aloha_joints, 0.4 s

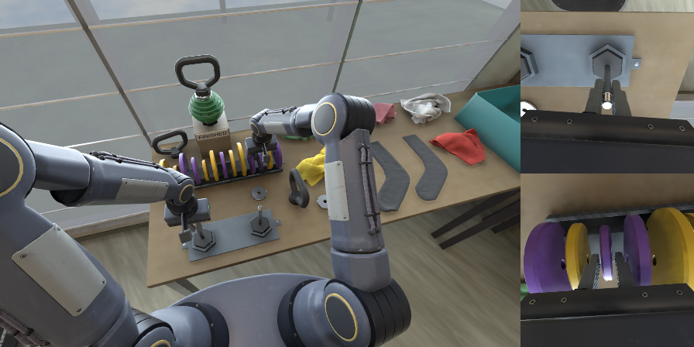R joints -8 59 1 72 -33 42 25, 632 -105 79, 24 2 -97, -10 100 0, 22. L joints -25 28 -11 127 -26 34 39, 345 135 123, 1 0 -100, -1 100 0, 12. Torso joints 531. Base. Camera 47 -12 756, 59 -10 -80, -16 -99 0
[-0.441, 0.487, -0.199, 2.210, -0.459, 0.587, 0.676, 0.11, -0.147, 1.037, 0.025, 1.262, -0.578, 0.728, 0.432, 0.20, 0.531, 0.000, 0.000, 0.000]

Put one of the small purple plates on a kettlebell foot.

[-0.442, 0.480, -0.197, 2.209, -0.457, 0.594, 0.675, 0.24, -0.149, 1.033, 0.025, 1.267, -0.578, 0.728, 0.434, 0.00, 0.531, 0.000, 0.000, -0.001]
